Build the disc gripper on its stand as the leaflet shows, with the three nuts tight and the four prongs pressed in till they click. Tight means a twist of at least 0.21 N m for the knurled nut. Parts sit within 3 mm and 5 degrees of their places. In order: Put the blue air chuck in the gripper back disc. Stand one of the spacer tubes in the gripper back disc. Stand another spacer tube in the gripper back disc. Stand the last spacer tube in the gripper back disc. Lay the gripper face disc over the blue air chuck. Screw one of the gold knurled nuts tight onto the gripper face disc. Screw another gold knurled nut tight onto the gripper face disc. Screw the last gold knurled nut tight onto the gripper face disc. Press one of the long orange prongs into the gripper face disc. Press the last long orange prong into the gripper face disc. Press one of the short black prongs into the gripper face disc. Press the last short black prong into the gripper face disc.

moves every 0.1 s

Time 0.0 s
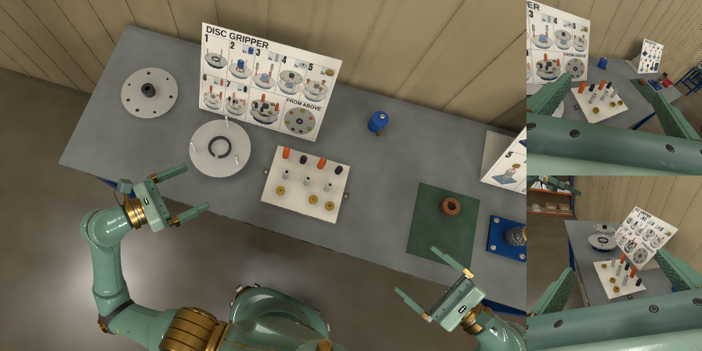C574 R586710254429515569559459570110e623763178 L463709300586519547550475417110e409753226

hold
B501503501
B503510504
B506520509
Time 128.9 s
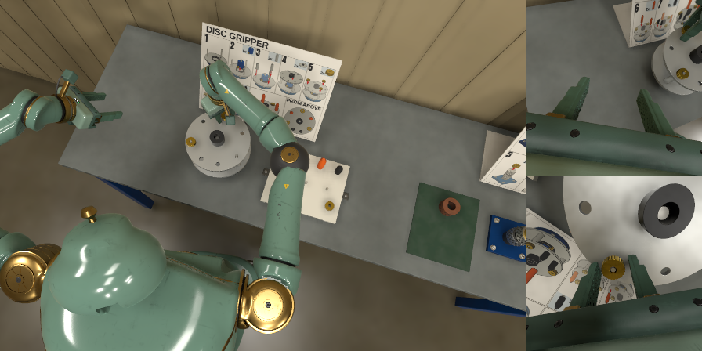C574 R473761370500600500421499439038e517702313 L398731363547576544568500427066e317692292

R500499499500448500500
R501500500500446500500
R500500500500447500500
R500500499500447500500
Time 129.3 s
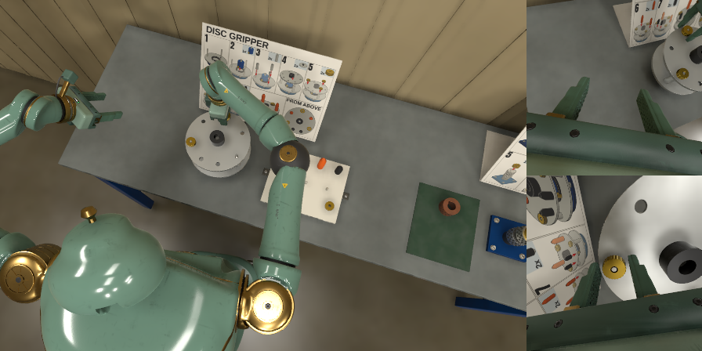C574 R473761370500600500491500400038e517699313 L398731363547576544568500427066e317692292

R501500499499446500500
R501500499499446500500
R499500499500446500500
R499500499500447500500
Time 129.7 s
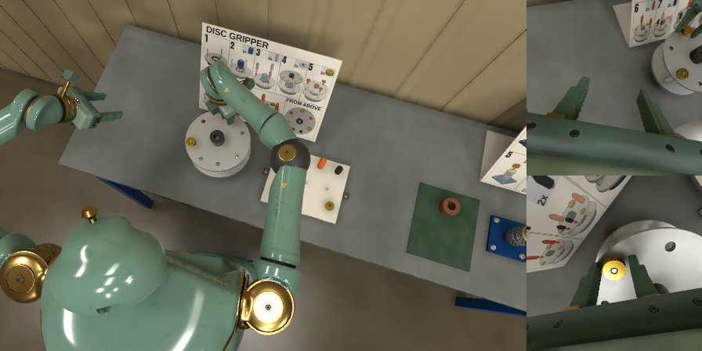C574 R473761370500600500567500425038e517697313 L399731363547576544568500427066e317692292

R499500499499446500500
R500500499499446500500
R500500499500447500500
R500500499500447500500
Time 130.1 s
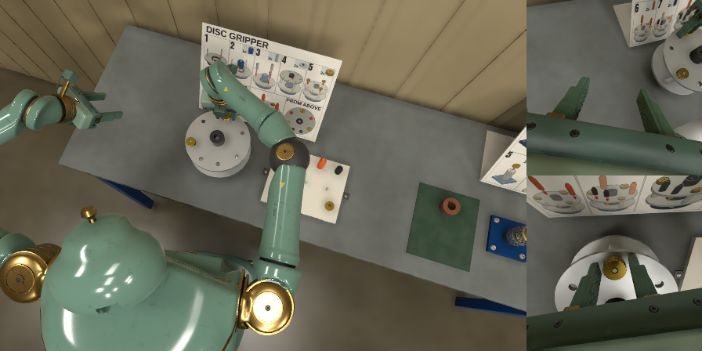C574 R473761370500600500600500498038e516695313 L398731363547576544568500427066e317692292

R500500499499446500500
R500500499499446500500
R500500499499446500500
R501500499499446500500
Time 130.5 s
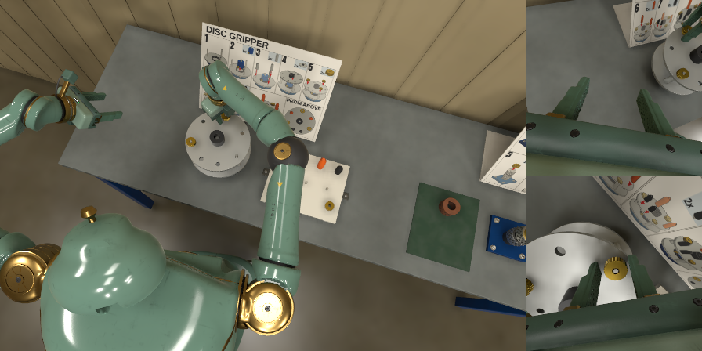C574 R473761370500600500569500572038e515694313 L398731363547576544568500427066e317692292

R501500500500447500500
R501500500500446500500
R501500499499446500500
R501500499499447500500
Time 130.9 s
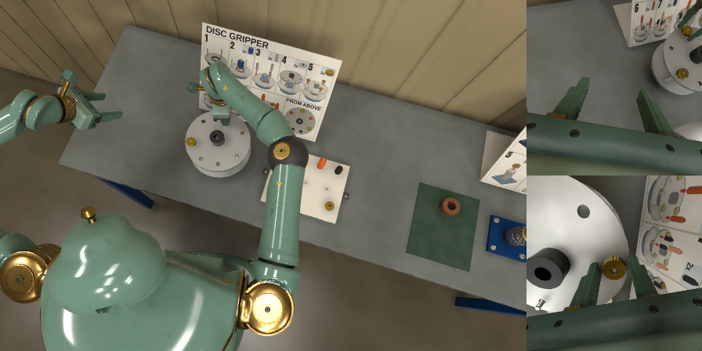C574 R474761370500600500494500600038e515693313 L399731363547576544568500427066e317692292

R499500499499446500500
R499500500499446500500
R499500500499446500500
R499500499499446501500
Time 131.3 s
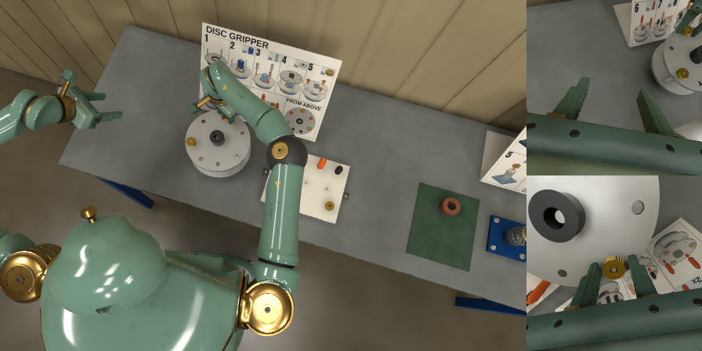C574 R473761370500600500423500563038e515692313 L398731363547576544568500427066e317692292

R499500499499446501500
R500500499500450500500
R500500499500469500500
hold
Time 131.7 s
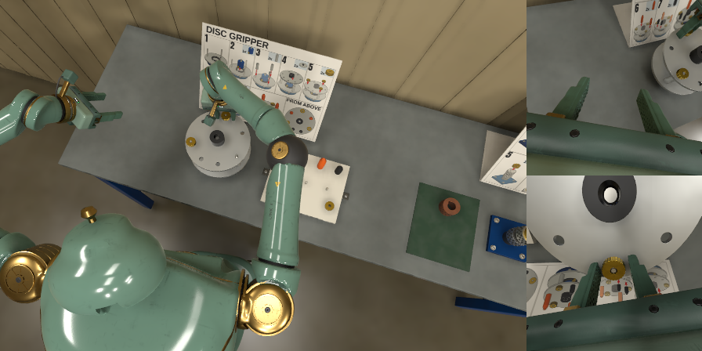C574 R473761370499600500401499510038e515691313 L398731363547576544568500427066e317692292

hold
R500500499500500499482
hold
hold
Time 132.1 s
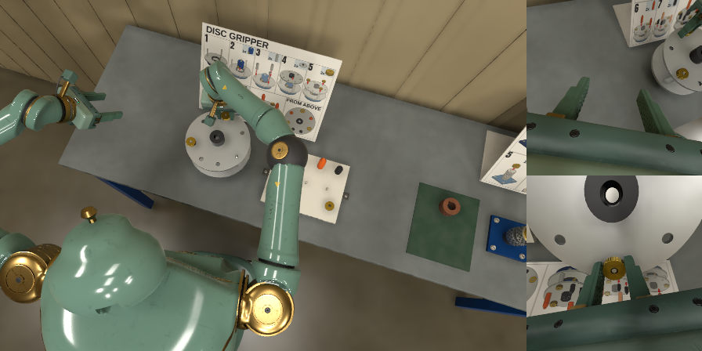C574 R473761370500600500401500510028e515691313 L399731363547576544568500427066e317692292

hold
R500500499500503500500
R500500499500520500500
R500500499500539500500
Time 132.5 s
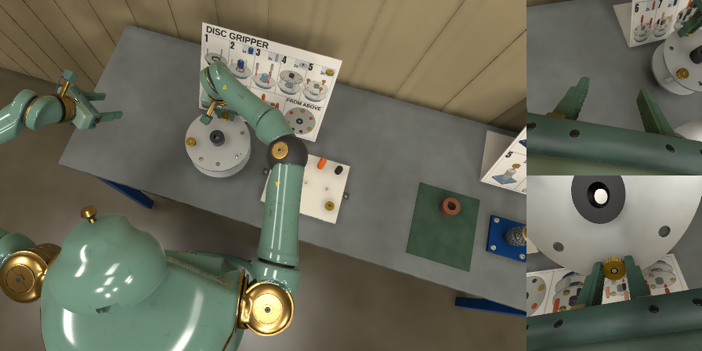C574 R473761370500600500405500531028e515691313 L398731363547576544568500427066e317692292

R500500500500547500500e501506500
R500500500501547500500
R500500500501547500500
R500500500501548500500
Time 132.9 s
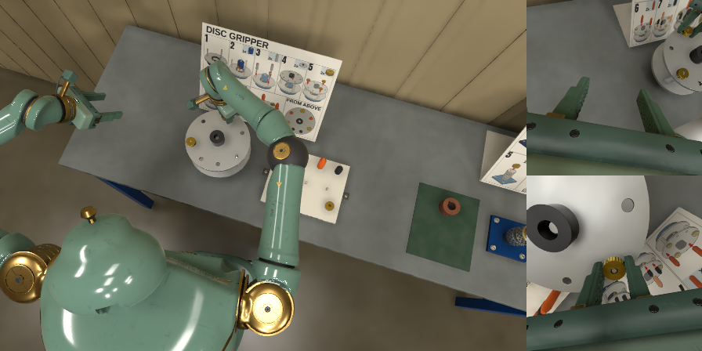C574 R473761370500600500450500587028e515693313 L398731363547576544568500427066e317691292

R500500500501549500500
R500500500501548500500
R500500499501548499500
R500500499501548499500
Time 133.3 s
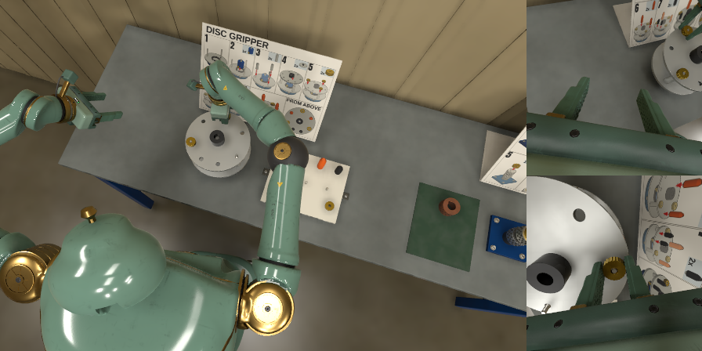C574 R473761370500600500521500598028e515694313 L398731364547576544568500427066e317691292

R500500499501547500500
R500500499501546500500
R500500499501540500500
R500500499501532500500
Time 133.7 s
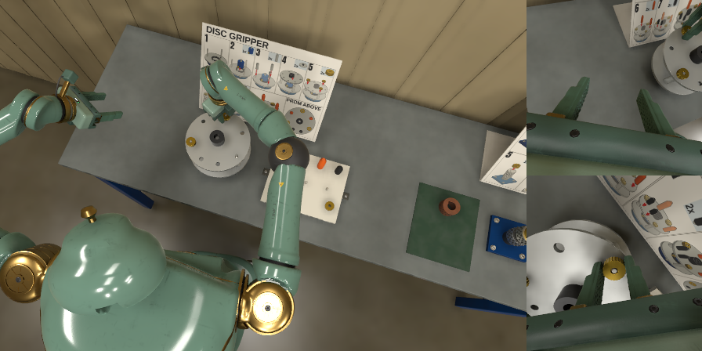C574 R473761370499600500575501566028e516694313 L398731364547576544568500427066e317691292

R500500499500528499500
R500500499500526499500
R500500499501516500500
R500500499501506500500
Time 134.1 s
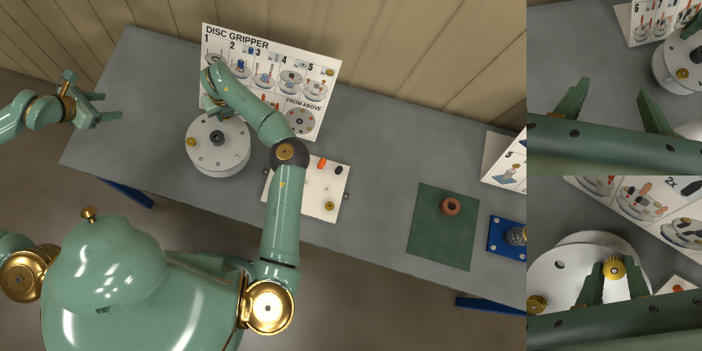C574 R473761370499600500591500542028e516695313 L398731363547576544568500427066e317691292

hold
hold
R500500499500510500500
R500500499500519500500
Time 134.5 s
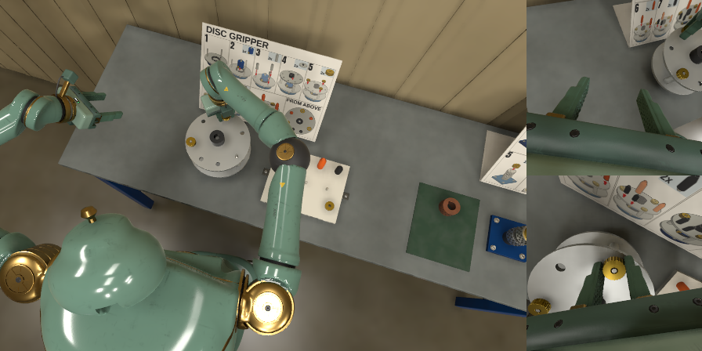C574 R473761370499600500594501533029e516695313 L398731363547576544568500427066e317691292

R500500499500522499500
R499500499500521499515
R499500500500513500500
R499500500500505500500
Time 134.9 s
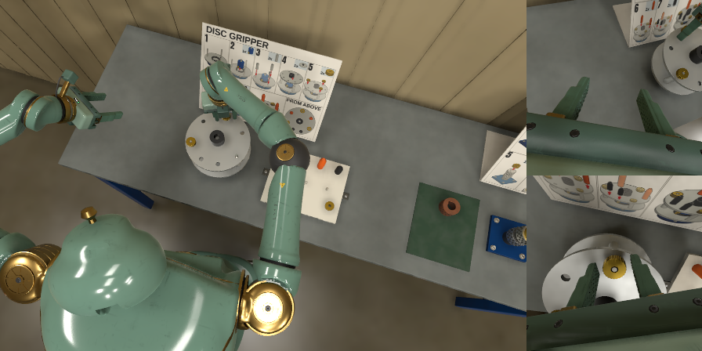C574 R473761370499600500599501511044e516695313 L398731363547576544568500427066e317691292

hold
hold
R501494500500497500500
R502487499500493500500
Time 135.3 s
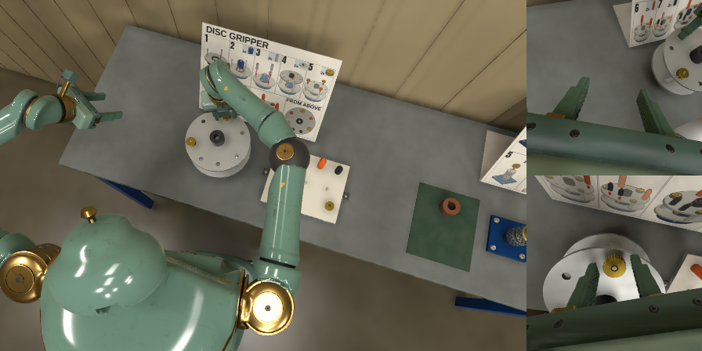C574 R473760370499600500599501513044e516695313 L398731364547576544568500427066e317691292

R508483494500488500500
R514483488500483500500
R522489482500482500500
R528496478500482500500
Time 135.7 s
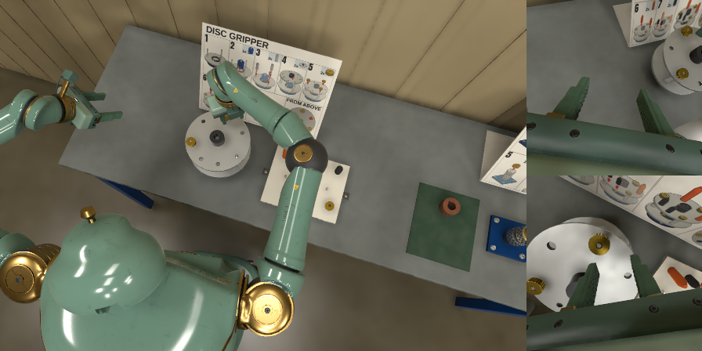C574 R481754364500600500593500537044e525689310 L398731363547576544568500427066e317691292

R531499476499481500500
R531499475499481500500
R531500474499482500500
R531500475499482500500
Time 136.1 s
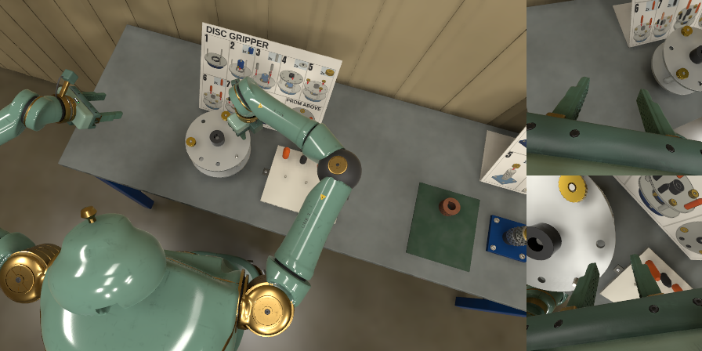C574 R494754353500600501578500562044e542687303 L398731363547576544568500427066e317691292

R531500475499481500500
R531500475499481500500
R531500475499481500500
R531500475499481500500
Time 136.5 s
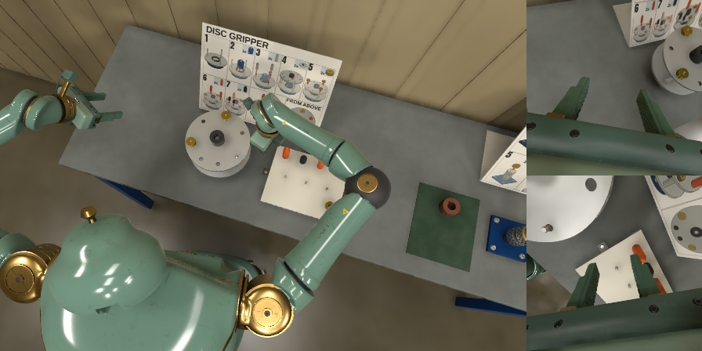C574 R508754343500600501557499582044e556685292 L398731363547576544568500427066e317691292

R531501475499482500500
R530503475499482500500
R530505476499481500500
R529508477499481500500
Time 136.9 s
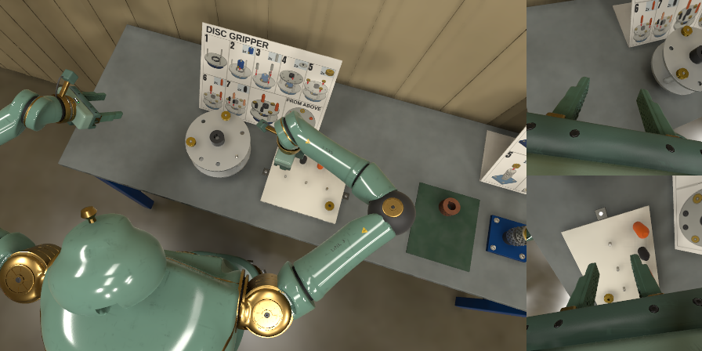C574 R521756332499600501531499595044e567685280 L398731363547576544568500427066e317691292

R528510477499482500500
R528513477499482500500
R527515478499481500500
R527517479499482500500
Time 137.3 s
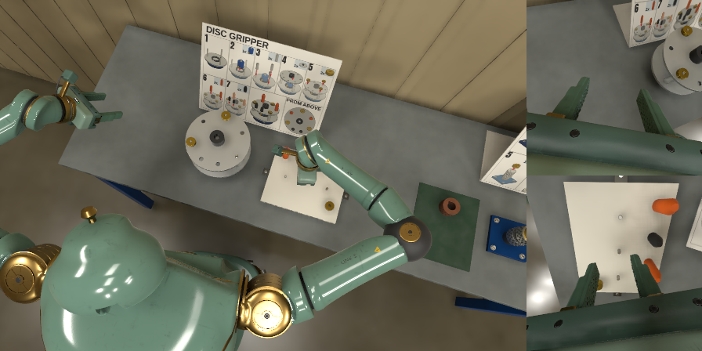C574 R533762322499600500503500600044e574688267 L398731363547576544568500427066e317691292

R526518479500482499500
R526518478500481500500
R526519478499481500500e510515471
R526519479500482500500e508517471
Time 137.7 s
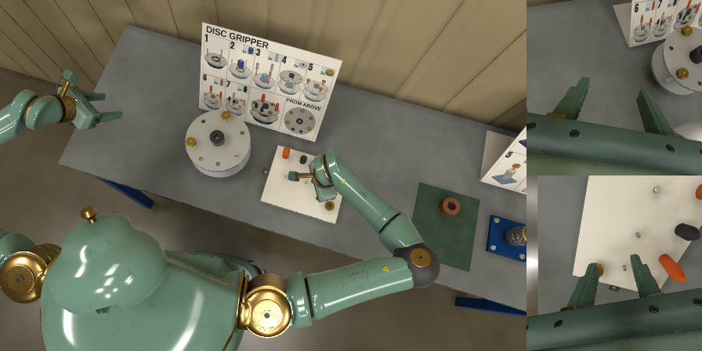C574 R545771313500600500475500597044e579694255 L398731363547576544568500427066e317692292

R525519479500482500500e507513471
R524517480500483500500e504513473
R519513485500487500500
R513509489500491499500
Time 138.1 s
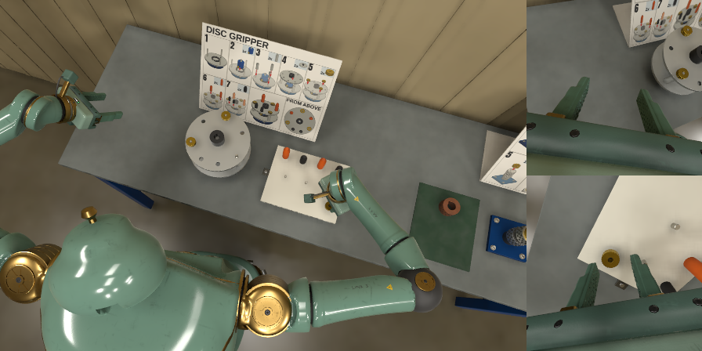C574 R554778305500600500454500589044e582699243 L399731363547576544568500427066e317692292

R507505495500495499500
R502501498
hold
hold
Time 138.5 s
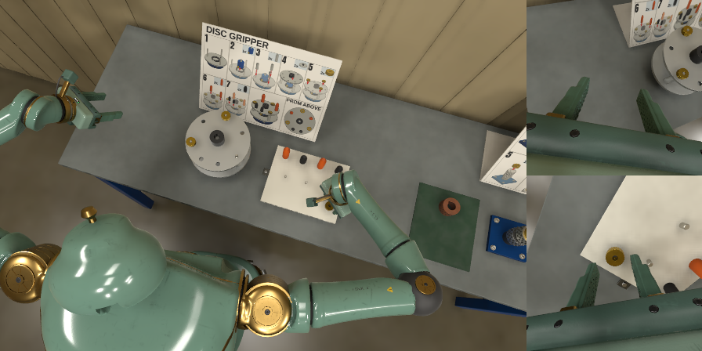C574 R555778304500600500451500587044e582700241 L398731363547576544568500427066e317692292

R500509500
R501519501
R501522501
R500519500
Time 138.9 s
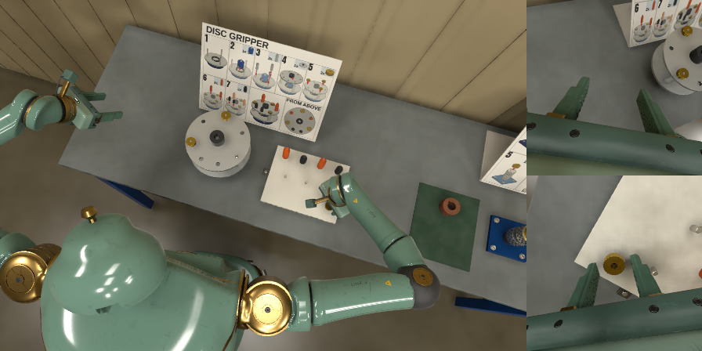C574 R556786305500600500451500587044e581701244 L399731363547576544568500427066e317692292

R500511499
hold
R500500499
R500500500500500501476
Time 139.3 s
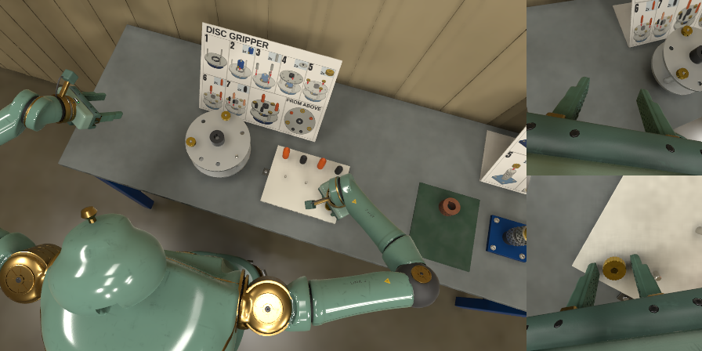C574 R556788305500600500451500587043e581701245 L398731363547576544568500427066e317692292

hold
hold
R500500499
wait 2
R497492501499498500500
